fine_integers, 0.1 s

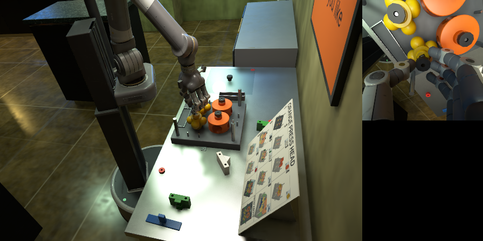R 331 -246 165, 3 -4 -100, 61 -79 5, 28, tips 0 -26 176, 30 19 177, 0 25 178, -30 20 177. Base. Camera 252 -1197 863, 1 78 -63, 98 -12 -14
33126,-24558,16483,29279,9896,163,2787,0,-2576,17562,3034,1905,17727,0,2541,17846,-3034,1974,17736,0,0,0

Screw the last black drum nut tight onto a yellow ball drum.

33115,-24765,15875,29444,9951,133,1307,0,-2459,17545,3034,2105,17727,0,2047,17751,-3034,2174,17736,1,0,0
